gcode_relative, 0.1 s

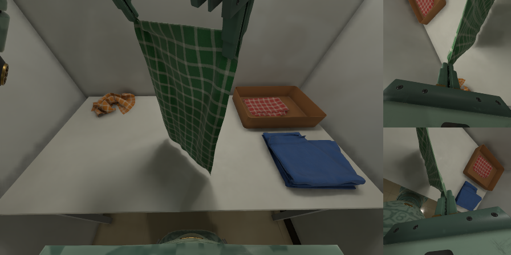R 377 -63 486, 37 -14 -92, 67 -65 36, 2. L 561 145 504, 35 -32 -88, -66 59 -47, 2. Base. Head 0 49. Camera 152 0 553, 66 0 -75, 0 -100 0

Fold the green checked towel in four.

T1 G91 G1 X0.0 Y0.0 Z0.0 A0.0 B0.0 C0.0 S0.4
T2 G91 G1 X0.0 Y0.0 Z0.0 A0.0 B0.0 C0.0 S4.8
